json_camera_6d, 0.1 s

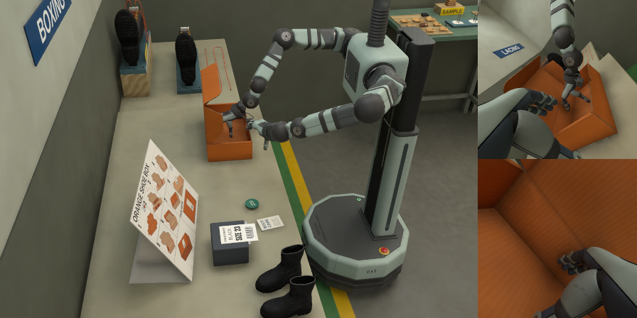R -82 -107 1997, -22 81 55, -97 -13 -21, 81, tips 13 -10 103, 17 89 104, 3 89 105, -11 90 102. L 75 -82 1728, -19 51 84, 44 81 -39, 81, tips 13 11 103, 18 -89 104, 4 -90 105, -10 -90 102. Base. Camera 1890, -1 -81 -58
{"right": {"position": [-0.082, -0.107, 1.997], "rotation": [0.094, 0.577, -0.812, -0.970, -0.130, -0.205], "gripper": 0.081, "thumb": [0.013, -0.010, 0.103], "index": [0.017, 0.089, 0.104], "middle": [0.003, 0.089, 0.105], "ring": [-0.011, 0.090, 0.102]}, "left": {"position": [0.075, -0.082, 1.728], "rotation": [0.875, -0.298, 0.381, 0.445, 0.805, -0.392], "gripper": 0.081, "thumb": [0.013, 0.011, 0.103], "index": [0.018, -0.089, 0.104], "middle": [0.004, -0.090, 0.105], "ring": [-0.010, -0.090, 0.102]}, "base": [0.000, 0.000, 0.000]}

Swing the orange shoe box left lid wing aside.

{"right": {"position": [-0.086, -0.115, 1.991], "rotation": [0.095, 0.576, -0.812, -0.970, -0.131, -0.206], "gripper": 0.081, "thumb": [0.013, -0.010, 0.103], "index": [0.017, 0.089, 0.105], "middle": [0.003, 0.090, 0.105], "ring": [-0.011, 0.089, 0.102]}, "left": {"position": [0.075, -0.081, 1.728], "rotation": [0.875, -0.298, 0.381, 0.445, 0.806, -0.391], "gripper": 0.081, "thumb": [0.013, 0.010, 0.103], "index": [0.018, -0.089, 0.104], "middle": [0.004, -0.090, 0.105], "ring": [-0.010, -0.090, 0.102]}, "base": [0.000, 0.000, 0.000]}
